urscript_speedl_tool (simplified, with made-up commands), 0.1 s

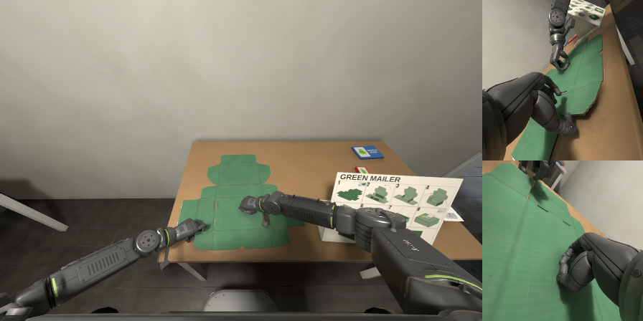R 20 712 334, -12 99 6, -90 -13 41, 0, tips 12 32 86, 17 38 87, 5 39 51, -9 36 46, -19 35 42. L -170 686 230, 29 94 19, -77 35 -54, 24, tips 13 -13 91, 14 -63 91, 5 -37 63, -9 -34 56, -18 -33 50. Base. Head 0 47. Camera 709, 0 73 68, 100 0 0

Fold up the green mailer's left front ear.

right: speedl(in_tool([0.000, 0.000, 0.000, 0.00, 0.00, 0.00]), a=5)
right: rq_move(255)
right: set_thumb([-0.002, -0.015, 0.006])
right: set_index([0.000, 0.011, 0.014])
right: set_middle([0.000, 0.000, 0.000])
right: set_ring([0.000, 0.000, 0.000])
right: set_little([0.000, 0.000, 0.000])
left: speedl(in_tool([0.020, -0.060, -0.063, 0.38, 0.02, 0.01]), a=5)
left: rq_move(191)
left: set_thumb([0.002, -0.010, -0.003])
left: set_index([0.000, 0.000, 0.000])
left: set_middle([0.000, 0.000, 0.000])
left: set_ring([0.000, 0.000, 0.000])
left: set_little([0.000, 0.000, 0.000])
set_base([0.000, 0.000, 0.00])
set_head([0.00, 0.00])
